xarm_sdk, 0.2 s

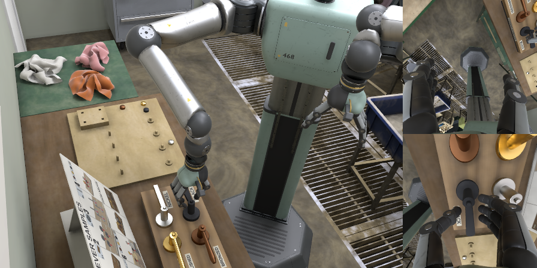R 494 -241 103, 4 -4 -100, 63 -78 6, 32, tips 0 -26 145, 23 24 147, 0 24 147, -23 24 147. L 395 117 428, 0 0 -100, 0 -100 0, 126, tips 0 76 145, 23 -74 147, 0 -74 147, -23 -74 147. Base. Camera 1307 -10 1160, -71 -18 -68, -31 95 6
right.set_servo_cartesian([494.0, -241.3, 103.0, 176.6, -0.2, 38.8])
right.set_gripper_position(216)
right.move_thumb(0.0, -25.7, 144.7)
right.move_index(23.0, 24.1, 146.6)
right.move_middle(0.0, 24.0, 146.9)
right.move_ring(-23.0, 24.1, 146.6)
left.set_servo_cartesian([394.6, 116.7, 427.7, -180.0, 0.1, 0.0])
left.set_gripper_position(850)
left.move_thumb(0.0, 75.7, 144.9)
left.move_index(23.0, -74.1, 146.5)
left.move_middle(0.0, -74.1, 146.5)
left.move_ring(-23.0, -74.1, 146.5)
base.move(0.0, 0.0, 0.0)

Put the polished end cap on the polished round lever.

right.set_servo_cartesian([493.2, -241.7, 118.0, 176.6, -0.2, 38.8])
right.move_thumb(0.0, -26.3, 144.6)
right.move_index(23.0, 23.8, 146.6)
right.move_middle(0.0, 24.1, 146.8)
right.move_ring(-23.0, 24.7, 146.4)
left.set_servo_cartesian([394.3, 116.5, 427.8, -180.0, 0.2, 0.0])
base.move(-0.1, 0.0, 0.0)
